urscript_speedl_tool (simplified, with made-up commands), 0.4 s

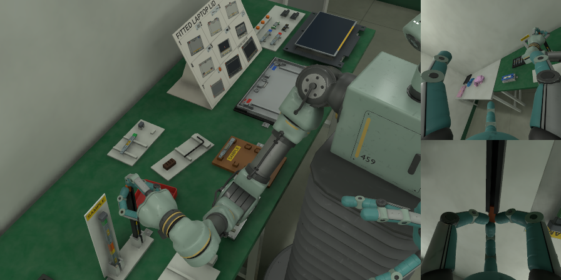R -190 868 701, -69 5 72, -65 -46 -60, 8, tips 0 -12 132, 13 8 132, -7 3 132. L 235 626 406, -99 11 2, 5 28 96, 142, tips 0 82 147, 71 -41 147, -71 -41 147. Base. Camera 1881, 0 72 70, 100 0 0

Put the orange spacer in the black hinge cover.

right: speedl(in_tool([-0.001, 0.002, 0.000, 0.00, 0.00, 0.00]), a=5)
right: rq_move(228)
right: set_thumb([0.000, -0.016, 0.005])
right: set_index([0.011, 0.011, 0.003])
right: set_middle([-0.011, 0.006, 0.001])
left: speedl(in_tool([0.000, 0.000, 0.000, 0.00, 0.00, 0.00]), a=5)
left: rq_move(0)
left: set_thumb([0.000, 0.000, 0.000])
left: set_index([0.000, 0.000, 0.000])
left: set_middle([0.000, 0.000, 0.000])
set_base([0.000, 0.000, 0.000])
